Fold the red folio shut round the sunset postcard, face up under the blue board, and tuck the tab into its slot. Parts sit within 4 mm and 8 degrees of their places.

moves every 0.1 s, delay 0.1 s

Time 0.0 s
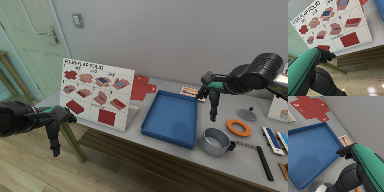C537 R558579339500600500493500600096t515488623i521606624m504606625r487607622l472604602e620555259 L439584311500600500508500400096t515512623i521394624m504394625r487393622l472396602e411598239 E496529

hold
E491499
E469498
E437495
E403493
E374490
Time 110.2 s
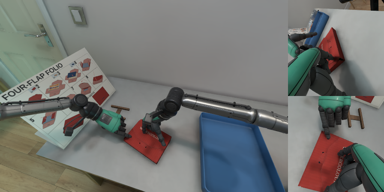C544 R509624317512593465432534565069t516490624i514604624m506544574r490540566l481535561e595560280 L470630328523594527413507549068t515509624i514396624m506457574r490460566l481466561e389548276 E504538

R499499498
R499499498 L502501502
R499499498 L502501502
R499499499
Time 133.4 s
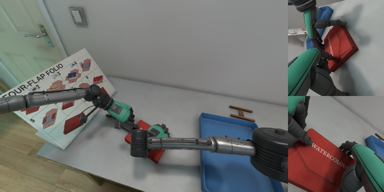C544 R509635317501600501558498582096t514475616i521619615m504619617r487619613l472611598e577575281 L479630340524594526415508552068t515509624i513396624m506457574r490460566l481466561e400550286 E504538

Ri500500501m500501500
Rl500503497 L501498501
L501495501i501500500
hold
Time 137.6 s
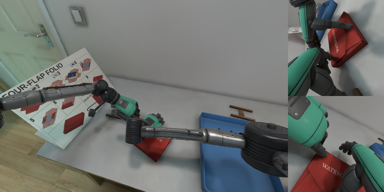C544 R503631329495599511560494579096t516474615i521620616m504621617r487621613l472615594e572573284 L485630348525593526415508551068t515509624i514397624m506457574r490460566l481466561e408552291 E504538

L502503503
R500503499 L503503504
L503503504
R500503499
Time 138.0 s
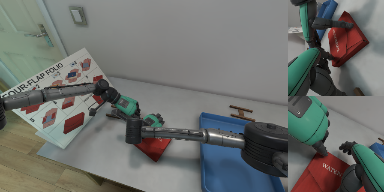C544 R503631329495599512561494579096t516473615i521620616m504621617r487621613l472615594e572573284 L486630348525593525415509552068t515509624i515397624m506457574r490460566l481466561e409552292 E504538

Rt499499500
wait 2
R500499499t499492494i500506495m500505495r500505496l499504496 L500498501
R501495497500500498500t498492493 L500493501
R502493488495501496500t498493493l499504496 L500487501
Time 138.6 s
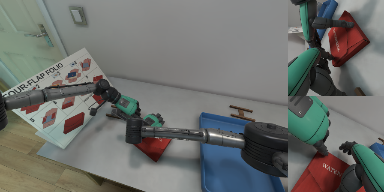C544 R503631329495599511560494579096t515472614i521621615m504621616r487622612l472616593e572573284 L486629349525594525415508552068t515509624i515397625m506457574r490460566l481466561e409552292 E504538

R503494479490501494500t500499499m500502499l499504496 L500483500
R502496482t501502502l499504496 L500487500
R501498492496500498500 L500494500
hold
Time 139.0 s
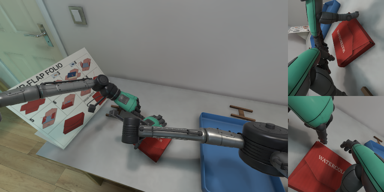C544 R504628323501600503561498579096t514466610i521626611m504626612r487626609l471620589e571573284 L486624349524594526414507551067t515509624i515399625m506457574r490460566l481466561e407549291 E504538

hold
hold
Li501497499m500500504
Lt500501500i504496499m499495522l500499500
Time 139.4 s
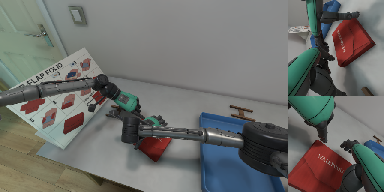C544 R504628322501600501561499579096t515468611i521626611m504626612r487626609l470622588e571573283 L486624349523594526414507551067t515509624i515399625m506457574r490460566l481466561e407549291 E504538

Lt500502499i507496499m499473543
Lt500502499i507495499m500448545l500499500
Li505496499m501444528l499497499
Li503496499m501465508
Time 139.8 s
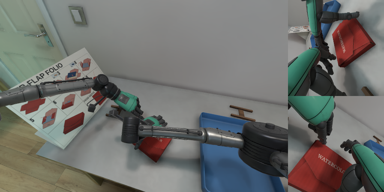C544 R504628322501600501561499579096t515468611i521626611m504626612r487626609l470622588e571573284 L486624349523594526414507551080t515511623i521398625m505433617r490460566l480465560e407549291 E504538

Lt500501500m501482500l499497500
hold
Ll500499500
R500502500t500504503i500497503m500497503r500497503l501497504 L499497500499498501500t500490502i500503501m500504500
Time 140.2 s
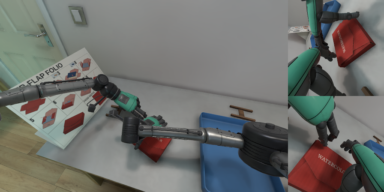C544 R504628322501600501561499579096t515468611i521626611m504626612r487626609l470622588e571573284 L486624349523594526414507551096t515512623i524394624m506395626r490460566l479462560e407549291 E504538

R500508500t500509506i500491507m500491507r500491507l501492508 L497485499497492502500t500485502i500509501m500510500
R501514500t500511508i500490508m500491507l501493506e499501498 L495473499495486504500t500484501i500511501m500511500e488476496
R501518500t501504502i500499500m500499499r500495503l501497503e499502498 L493466498493483505500t500488500i500512500m500511500e487470496
R501516500501500500500t500496497i500498501m500498501r500498501l500498502 L493465498493482505500t500490500i500510500m500512500
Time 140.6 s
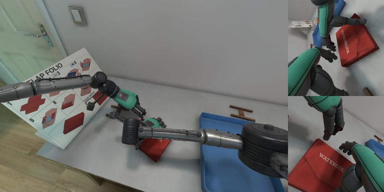C544 R504632322501600501561499579096t515475616i521619617m504619618r487619614l471615594e571574283 L485619348518595525409507542081t515499625i524403626m506402626r490460566l479461560e405545290 E504538

R500511500t500493495i500497501r500494504l500496503 L493466498493482505500t500492500i500511500m500512500
Rt500498498i500494503m500497502r500494504l500495504 L493465500493482505500t500491500i500511500m500512500
Ri500495503m500498501 L493466500492482506500t500495500i500511500m500510500
Rr500499500 L493467499492482506500t500497500i500505500m500505500e498470496
